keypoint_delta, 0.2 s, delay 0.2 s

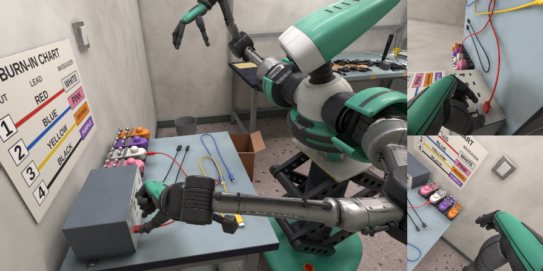R -48 121 914, 0 100 0, -97 0 -24, 96, tips 15 -12 123, 21 106 124, 4 106 125, -13 107 122, -28 104 102. L -152 413 349, -68 73 -7, 9 0 -100, 14, tips 15 -27 124, 15 -68 126, 6 -44 74, -10 -41 66, -22 -39 60. Base. Camera 489, -2 49 87, 100 4 0

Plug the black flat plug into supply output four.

R500500500488500498511500503i496500500m500453485r500462496l502480507 L500500500499500505500500496t500500500i500500500m500500500r500500499l500500500 B500500500
